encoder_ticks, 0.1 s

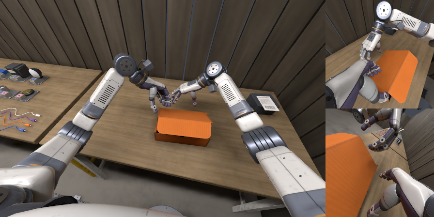R joints 58 9 -37 61 74 -88 -55, 619 -14 106, -7 7 -100, 1 100 7, 96, tips 15 -12 123, 21 101 126, 4 107 125, -13 107 121, -28 104 102. L joints 45 27 -28 104 74 -97 29, 496 82 188, -46 -33 -82, -80 55 23, 62, tips 15 -8 124, 21 -85 125, 4 -85 125, -13 -86 122, -28 -88 109. Torso joints 681. Base. Camera 129 15 591, 66 11 -74, 17 -99 0
2709,2151,1623,2737,2895,1045,1419,96,15,-12,123,21,101,126,4,107,125,-13,107,121,-28,104,102,2564,2354,1732,3230,2885,944,2381,62,15,-8,124,21,-85,125,4,-85,125,-13,-86,122,-28,-88,109,681,0,0,2048

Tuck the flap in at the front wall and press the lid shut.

2655,2155,1617,2744,2879,1087,1389,96,15,-12,123,21,106,123,4,106,126,-13,107,121,-28,104,102,2600,2311,1688,3255,2843,923,2475,62,15,-8,124,21,-85,126,4,-85,125,-13,-86,122,-27,-88,109,681,0,0,2048
